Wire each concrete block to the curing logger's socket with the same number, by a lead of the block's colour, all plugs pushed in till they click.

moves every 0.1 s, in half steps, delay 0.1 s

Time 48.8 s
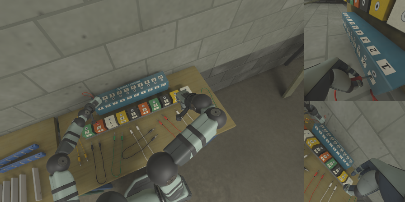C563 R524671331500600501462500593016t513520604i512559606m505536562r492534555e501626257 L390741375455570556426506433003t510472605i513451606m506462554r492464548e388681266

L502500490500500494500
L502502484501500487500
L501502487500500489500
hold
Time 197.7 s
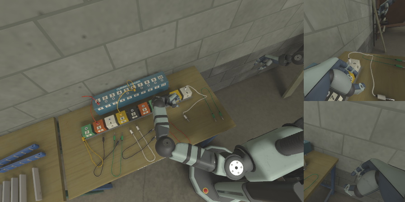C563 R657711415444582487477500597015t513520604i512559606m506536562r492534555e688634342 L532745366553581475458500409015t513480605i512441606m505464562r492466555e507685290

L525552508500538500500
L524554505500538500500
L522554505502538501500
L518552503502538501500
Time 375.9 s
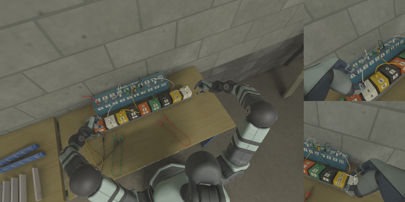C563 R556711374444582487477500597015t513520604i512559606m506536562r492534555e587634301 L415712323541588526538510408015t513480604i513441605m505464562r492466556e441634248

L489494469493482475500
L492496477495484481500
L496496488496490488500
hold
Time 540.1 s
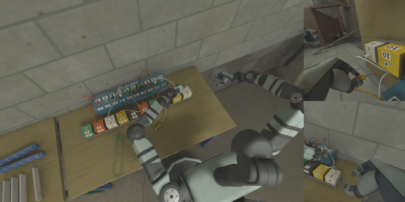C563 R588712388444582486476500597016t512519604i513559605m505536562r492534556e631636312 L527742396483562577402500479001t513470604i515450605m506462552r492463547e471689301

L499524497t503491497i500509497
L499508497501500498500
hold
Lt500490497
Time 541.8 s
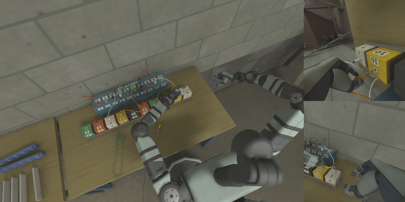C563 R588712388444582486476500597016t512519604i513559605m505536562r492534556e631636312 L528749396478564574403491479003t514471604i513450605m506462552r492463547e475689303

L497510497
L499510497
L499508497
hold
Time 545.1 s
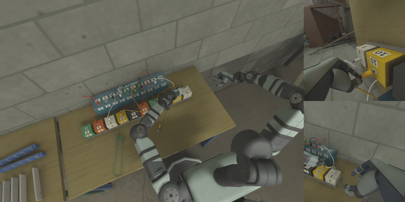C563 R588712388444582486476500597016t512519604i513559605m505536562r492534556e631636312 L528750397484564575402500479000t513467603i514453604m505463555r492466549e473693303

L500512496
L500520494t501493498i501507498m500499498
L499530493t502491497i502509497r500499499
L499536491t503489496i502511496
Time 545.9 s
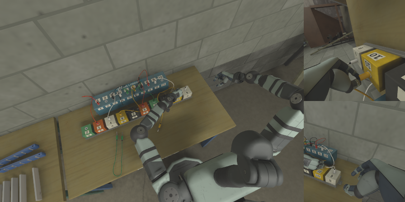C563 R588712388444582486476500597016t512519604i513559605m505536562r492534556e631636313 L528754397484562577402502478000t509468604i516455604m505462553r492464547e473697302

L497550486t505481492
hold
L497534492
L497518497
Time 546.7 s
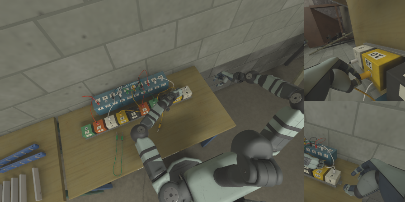C563 R588712388444582486476500597016t512519604i513559605m505536562r492534556e631636312 L528754397484564575402500479000t511467603i516455603m505462553r492464547e473695303

hold
L500496496t504485494i501513494m500500501
Lt503496498i500503498m500501504r500501503
Lt502508501i498492501m500501507r500502506
Lt501513501i497487502m500500506r500501505
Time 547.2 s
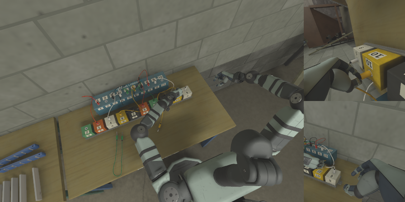C563 R588712388444582486476500597016t512519604i513559605m505536562r492534556e631636312 L528754397484564575402500479000t512469603i516453604m505463556r492465550e473695303

Lt501513501i497485502m500500505r500501505
L497496497i498491501m500500504r500500504
L496486490t500503500i499497500
L492474477
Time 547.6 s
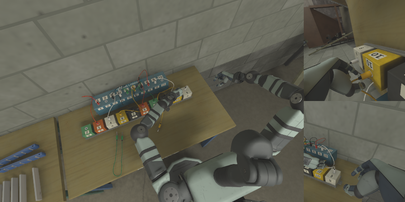C563 R588712388444582486476500597016t512519604i513559605m505536562r492534556e631636312 L528753397484564575402500479016t513481604i513440605m505463562r492466555e473694302

L484464465e467484480
L474458459501498498500e458482472
L465460458497492490500
L461462458492484484500
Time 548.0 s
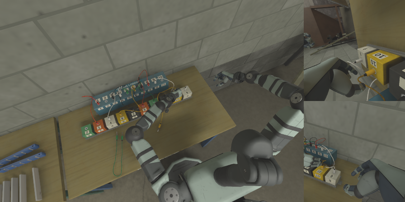C563 R588712388444582486476500597016t512519604i513559605m505536562r492534556e631636312 L524746390484565575403501478016t513481604i513440605m505463562r492466556e464689297

L458466459489478478500
L458468461489476474500
L454470460488474471500
L452472459487474473500
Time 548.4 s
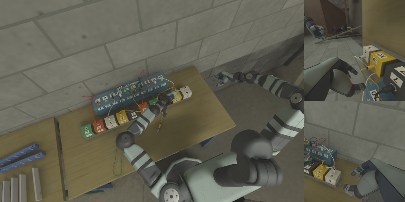C563 R588712388444582486476500597016t512519604i513559605m505536562r492534556e631636312 L514738380484574565410517459016t513480604i513440605m505463562r492466556e455687288

L451472461487474473500
L451472461488474471500e464502455
L451474461487474473500e467502454
L451476462487476473500e470502453
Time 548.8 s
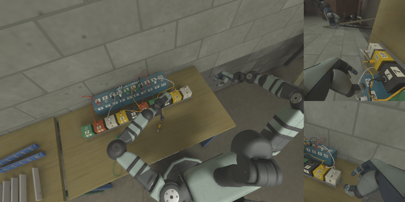C563 R588712388444582486476500597016t512519604i513559605m505536562r492534556e631636312 L505734373487581557423528443016t513480604i513440605m505463562r492466556e447686277

L451474462489476474500
L451476462489474474500
L451476462487474473500
L451478462487474473500
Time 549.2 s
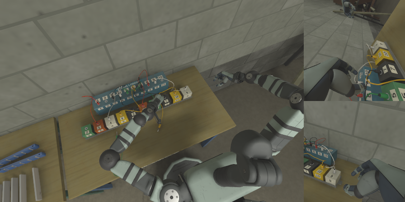C563 R588712388444582486476500597016t512519604i513559605m505536562r492534556e631636312 L494728364495588547444536426016t513480604i513440605m505463562r492466556e441685267

L449480462487474473500
L449478462489474474500
L447478461488474471500
L448478464488474471500
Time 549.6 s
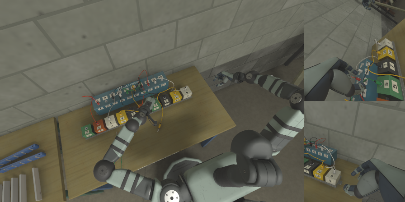C563 R588712388444582486476500597016t512519604i513559605m505536562r492534556e631636312 L485725357504592540464538415016t513480604i513440605m505463562r492466556e437685256

L448480464487474473500
L448482464489476474500
L448482464487476473500e491512458
L448482464487474473500e494508461
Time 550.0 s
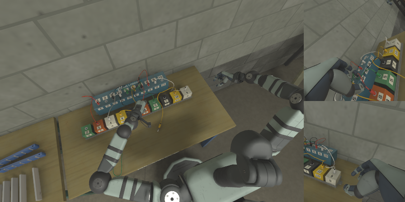C563 R588712388444582486476500597016t512519604i513559605m505536562r492534556e631636312 L474721350516593533488535407016t513480604i513440605m505463562r492466556e435686245

L446482463487474473500e496504462
L447482461489474474500
L447480461487474473500
L448482464487476473500
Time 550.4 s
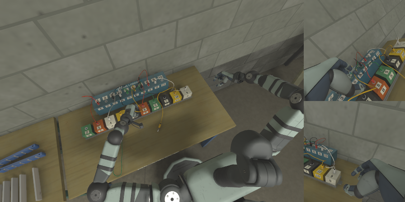C563 R588712388444582486476500597016t512519604i513559605m505536562r492534556e631636313 L463717342528591529513527405016t513480604i513440605m505463562r492466556e435687237

L448482464487476473500
L448484464487474473500
L452484465489474474500
L458488470489474474500
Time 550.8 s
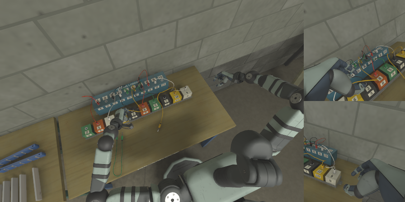C563 R587712388444582486476500597016t512519604i513559605m505536562r492534556e631636313 L452714335541587528535513407016t513480604i513440605m505463562r492466556e435687231

L467490476490478477500
L476492484490482481500
L489496491
L499498497499496497500
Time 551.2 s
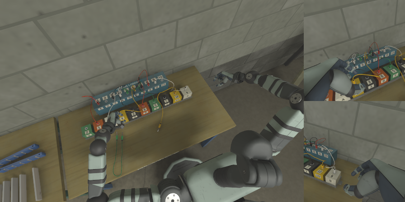C563 R587712388445582486476500597016t512519604i513559605m505536562r492534556e631636313 L445712330550582529550500413016t513480604i513440605m505463562r492466556e435687229

L501498498
L501498498500500500500
hold
hold
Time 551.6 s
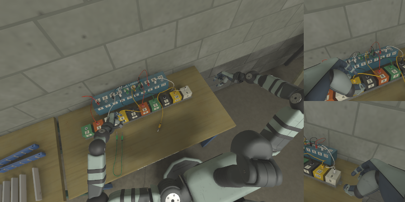C563 R587712388445582486476500597016t512519604i513559605m505536562r492534556e631636313 L445712330550582529550500413016t513480604i513440605m505463562r492466556e435687229

R494498500500498500500
R474496500501490498500
R445494501502480496500
R411494500502472494500
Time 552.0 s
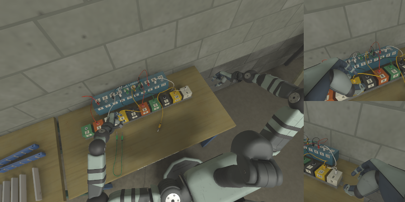C563 R582711388447583483469500595016t512519604i513559605m505536562r492534556e628636315 L445712330550582529550500413016t513480604i513440605m505463562r492466556e435687229

R379498494500464494500 L501500498
R354502481500454496500
R336506463499448497500
R326510444496446500500
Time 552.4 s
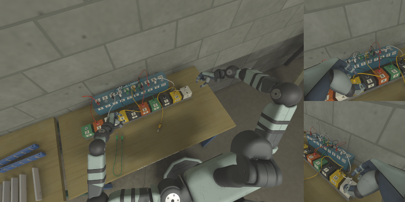C563 R552712384458585467441502581016t512519604i513559605m505536562r492534556e613639324 L445712330550582529550500413016t513480604i513440605m505463562r492466556e435687229

R329512428492446503500e424542549
R337512414490448509500e429550547
R357508407489454511500e433550537
R378506407488458513500e438548531
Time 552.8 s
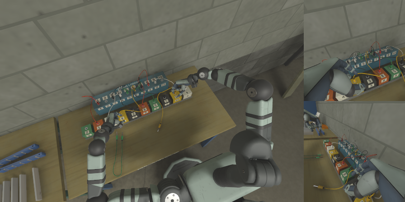C563 R518715366471580448415504553016t512519604i513559605m505536562r492534556e598648332 L445712330550582529550500413016t513480604i513440605m505463562r492466556e435687229

R406500418488466513500e449544524
R433498436492476510500e463534517
R463496459495486507500
R485496479
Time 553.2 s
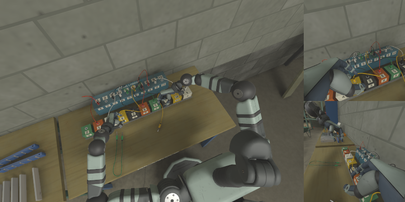C563 R501715352477575438406500535016t512519604i513559605m505536562r492534556e590654336 L445712330550582529550500413016t513480604i513440605m505463562r492466556e435687229

R500498494499498502500
hold
R504500502
hold
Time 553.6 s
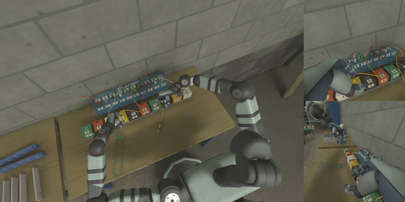C563 R501715352477574437406500534016t512519604i513559605m505536562r492534556e589655336 L445712330550582529550500413016t513480604i513440605m505463562r492466556e435687229

R504514500
R504534502
R506562502
R505582504
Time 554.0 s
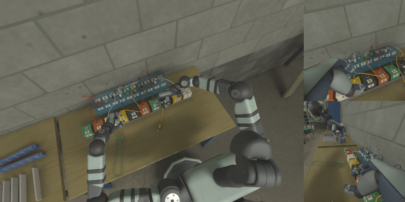C563 R501724352477575437406500534016t512519604i513559605m505536562r492534556e588658338 L445712330550582529550500413016t513480604i513440605m505463562r492466556e435687229

R505592504
R506596502
R504594500
R503594497
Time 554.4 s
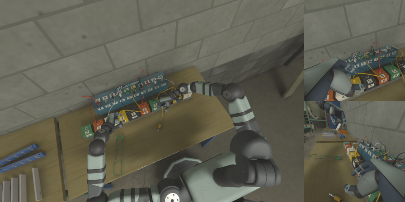C563 R502744353477574437406500534016t512519604i513559605m505536562r492534556e584669342 L445712330550582529550500413016t513480604i513440605m505463562r492466556e435687229

R502592496
R502588496
R500574494
R501554492499502502500
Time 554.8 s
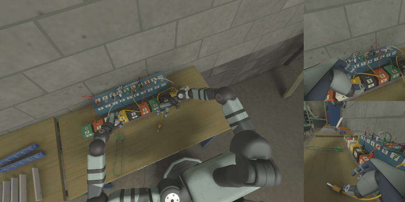C563 R501761353477574437406500534016t512519604i513559605m505536562r492534556e581682345 L445712330550582529550500413016t513480604i513440605m505463562r492466556e435687229

R502530494
R503512497500500500500
R503500499
hold
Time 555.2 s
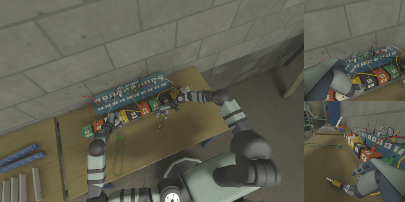C563 R501765352477574437406500535016t512519604i513559605m505536562r492534556e580686346 L445712330550582529550500413016t513480604i513440605m505463562r492466556e435687229

hold
hold
hold
R504498500
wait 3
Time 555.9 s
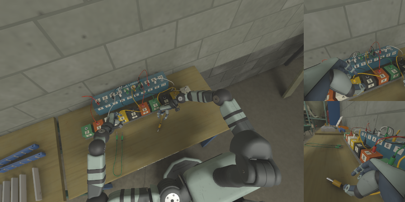C563 R502765352477574437406500534016t512519604i513559605m505536562r492534556e580686346 L445712330550582529550500413016t513480604i513440605m505463562r492466556e435687229

R496508483
R489520468
R487530462
R491534468
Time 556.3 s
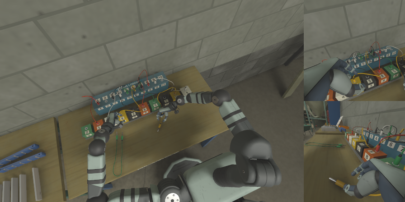C563 R499770346477574437406500534016t512519604i513559605m505536562r492534556e578687345 L445712330550582529550500413016t513480604i513440605m505463562r492466556e435687229

R495536476
R496536483
R499528491
R502520494
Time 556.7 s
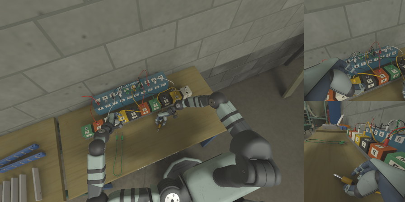C563 R498776344477574437406500535016t512519604i513559605m505536562r492534556e576692344 L445712330550582529550500413016t513480604i513440605m505463562r492466556e435687229

R502510496
hold
Rt499504500i500497500
Rt500509498i501492498m500500498r500500498
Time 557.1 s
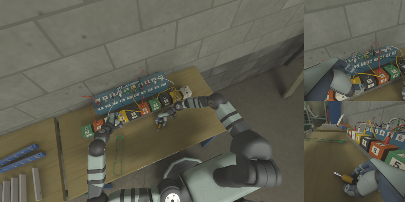C563 R498777344477574437406500535015t513520604i513558605m505536562r492534556e575693344 L445712330550582529550500413016t513480604i513440605m505463562r492466556e435687229

Rt501515497i502486497m500500497
R503504497t500514497r500500497
R503502497i501491498m500500497
R503500497t499507498i500494498m500500497r500500498
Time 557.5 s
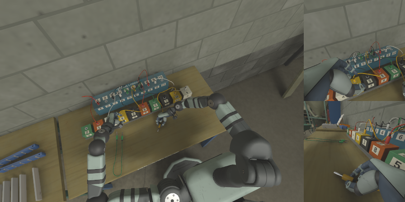C563 R498777344477574437406500535002t515528603i514550604m505536559r492534553e575694344 L445712330550582529550500413016t513480604i513440605m505463562r492466556e435687229

R503498497t499508497i501492497r500500498
Rm500500497r500500498 L503498499
Rt500510497i502490497r500500498
Rt499505499i500495499m500500497r500500498
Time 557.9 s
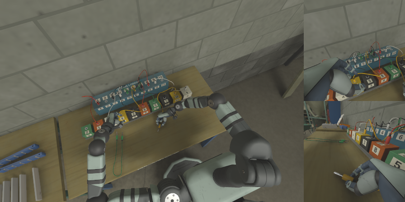C563 R498777343477574437406500535002t514529603i514550604m505536556r492534551e575693344 L445712330550582529550500413016t513480604i513440605m505463562r492466556e435687229

Rt499501500i499498500r500500498
Rm500501499r500501498
Rt500503500i501496499
Rt500505499i501494499m500501499
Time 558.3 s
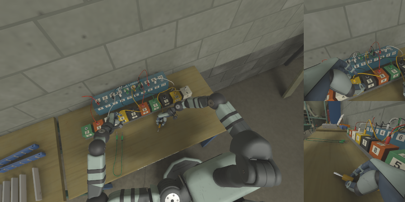C563 R498777343477574437406500535004t514528603i513551604m505537554r492535548e575693344 L445712330550582529550500413016t513480604i513440605m505463562r492466556e435687229

Rt500507498i501493498m500501499r500501499
R503498499t500509497i501491497
R503488499t500510497i501490496
R503476499t500508498i501492497
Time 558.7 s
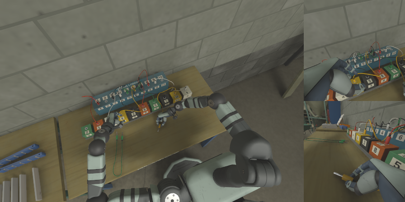C563 R498776343477574437406500535003t513528603i513550604m505538553r492536547e575692344 L445712330550582529550500413016t513480604i513440605m505463562r492466556e435687229

R503458499t500503499i500497499
R503446497502498501500t500502499i500499499
R503432499509498499500m500500501
R502420501516496498500t501504499i501496499
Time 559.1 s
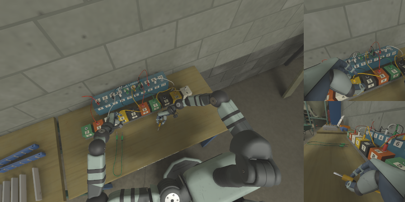C563 R498764344478577440406499534004t513528603i513551604m505538553r492536547e576682343 L445712330550582529550500413016t513480604i513440605m505463562r492466556e435687229

R504408502525494497500r500500501
R505400504531490498500m500500501
R505398509533490498500t500505499i500495499
R507398514535490499500
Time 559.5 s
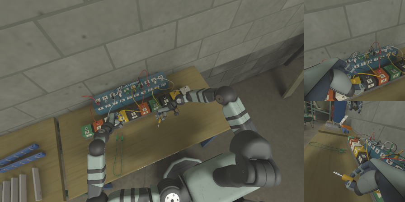C563 R499743346482589458404494527004t514528604i513551605m505538554r492536548e577661335 L445712330550582529550500413016t513480604i513440605m505463562r492466556e435687229

R510400517536490497500t500504499
R511402520534490497500
R512404524534490497500
R512404529535490499500
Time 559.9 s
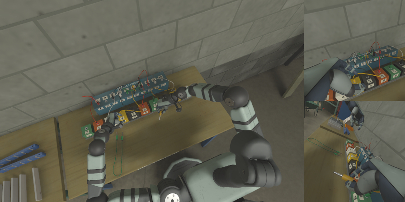C563 R501723351486597481402490518004t514528604i513551605m505538554r492536548e579645323 L445712330550582529550500413016t513480604i513440605m505463562r492466556e435687229

R513404531535490499500
R515406532534490497500
R517408533534492497500
R516408535536492497500
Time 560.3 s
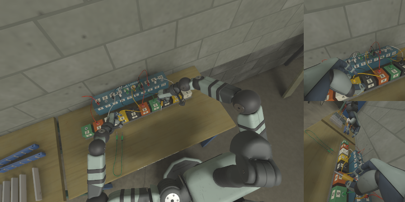C563 R503706358489599502401489510004t514528604i513551605m505538554r492536548e582637313 L445712330550582529550500413016t513480604i513440605m505463562r492466556e435687229

R514408534535490499500
R514408534535490499500
R517408533536490497500
R516410535536492497500
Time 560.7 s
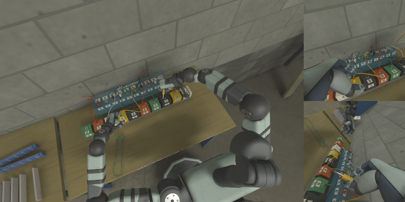C563 R506684367489595529401489498004t514528604i513551605m505538554r492536548e584632306 L445712330550582529550500413016t513480604i513440605m505463562r492466556e435687229

R518412540535492499500
R520416545535490499500
R525428556534490497500
R527438565534492497500
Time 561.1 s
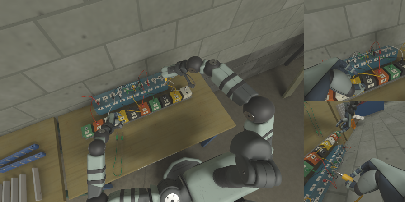C563 R510669377488586549401492490004t514528604i513551605m505538554r492536548e585631305 L445712330550582529550500413016t513480604i513440605m505463562r492466556e435687229

R529458577536492497500
R531480584535490499500
R527512587535490499500i501494498
R519540581533492498500i501495498
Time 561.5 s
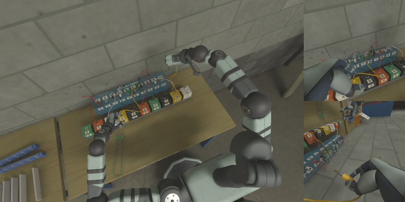C563 R515665397485570570402498481004t514528604i513550604m505538554r492536548e585635311 L445712330550582529550500413016t513480604i513440605m505463562r492466556e435687229

R506566569525494497500
R495584560516496498500i501496499
R486594550508498501500
R481598540
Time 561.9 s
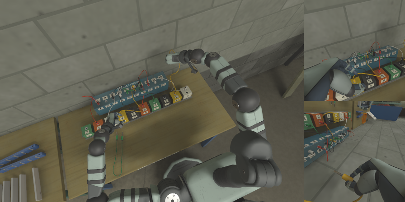C563 R513683410484562577402501479004t514528604i514551605m505538554r492536548e581642320 L445712330550582529550500413016t513480604i513440605m505463562r492466556e435687229

R479602535
R478602532
R480602528
R482602527
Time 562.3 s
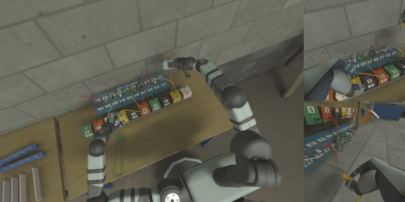C563 R509702416484562577402501479004t514528604i514551605m505538554r492536548e575654329 L445712330550582529550500413016t513480604i513440605m505463562r492466556e435687229

R484604524
R488602519
R492596514
R495584507
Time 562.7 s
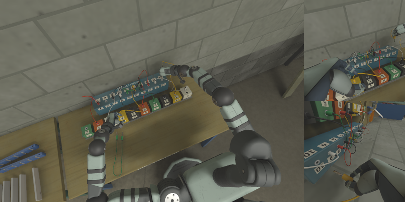C563 R505724421484562577402501479004t514528604i514551605m505538554r492536548e572668336 L445712330550582529550500413016t513480604i513440605m505463562r492466556e435687229

R499566502
R503546499
R503522497
R503506497
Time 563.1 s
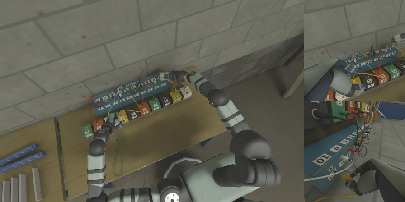C563 R505735422484562577402501479004t514528604i514551605m505538554r492536548e571675338 L445712330550582529550500413016t513480604i513440605m505463562r492466556e435687229

R503498497
hold
hold
Rt501504499
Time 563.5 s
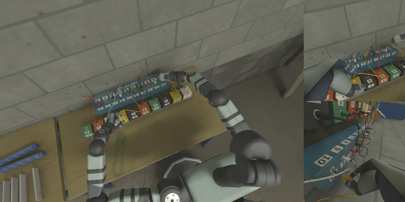C563 R505735422484562577402501479004t514528604i514551605m505538554r492536548e571675338 L445712330550582529550500413016t513480604i513440605m505463562r492466556e435687229

hold
hold
hold
hold
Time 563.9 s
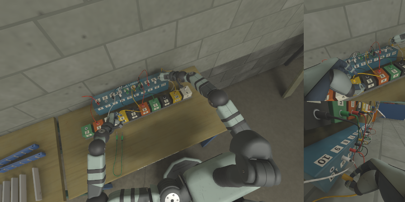C563 R505735422484562577402501479004t514528604i514550605m505538554r492536548e571675338 L445712330550582529550500413016t513480604i513440605m505463562r492466556e435687229

hold
R502504494513500505500
R501508492521500511500
R501506492516500509500
R502502494
